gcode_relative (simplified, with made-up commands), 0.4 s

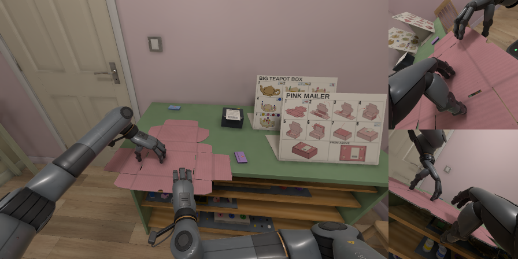R 509 48 812, 74 14 -65, 67 -5 74, 80, tips 17 -2 124, 28 95 125, 6 95 124, -17 96 121. L 646 173 818, 2 0 -100, 3 100 0, 80, tips 17 2 123, 28 -94 124, 6 -94 123, -17 -95 121. Base. Camera 135 -3 1321, 82 -2 -57, -3 -100 0

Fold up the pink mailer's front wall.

T1 G91 G1 X1.0 Y0.5 Z-0.2 A0.0 B0.0 C0.0 S80.4
T2 G91 G1 X0.0 Y0.0 Z0.0 A0.0 B0.0 C0.0 S80.3
T2 M100 (index) 0.0 -0.7 1.0
